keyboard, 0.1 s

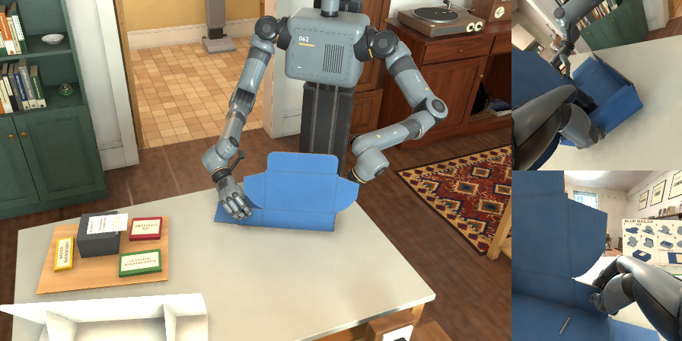R -17 974 1138, 59 73 -34, -14 -33 -94, 0, tips 17 38 123, 24 52 124, 6 50 122, -13 47 120. L 261 983 1174, 1 100 -3, 99 -1 -11, 10, tips 17 -32 123, 25 -59 123, 6 -58 124, -14 -44 57. Base. Camera 1829, 1 58 81, 100 -1 0

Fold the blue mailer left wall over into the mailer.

L> z17 thumb 0 2 0 index 0 -2 0 middle 0 -2 0 ring 1 2 3
